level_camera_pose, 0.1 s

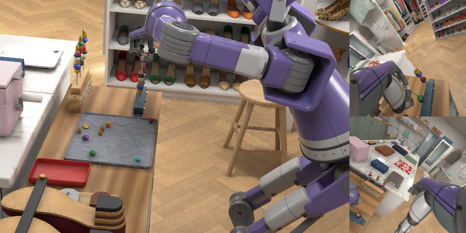R -40 459 1971, 0 100 0, -100 0 7, 96, tips 15 -12 123, 21 106 124, 4 106 125, -13 107 122. L -45 719 1785, -2 100 2, 68 3 -74, 5, tips 18 -32 106, 18 -60 108, 7 -44 68, -10 -41 61. Base. Camera 879, 4 46 89, 100 -9 0
R490615743500600500400500507096t500500500i500500500m500500500r500500500 L489680696498600502568503426005t500500500i500500500m500500500r500500500 B500500500

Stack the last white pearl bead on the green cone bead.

L489681696498600502568503426002t500499499i500503499r500500499
